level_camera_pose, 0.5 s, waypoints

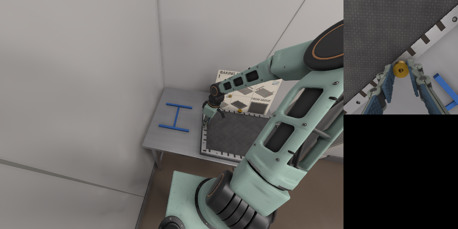R 223 627 419, 0 100 -1, -64 0 -77, 27. Base. Head 12 52. Camera 714, 0 79 62, 100 0 0
R556657355500600499436500423027 B500500500 E500500

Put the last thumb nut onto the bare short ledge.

R555657355500600499404501526000
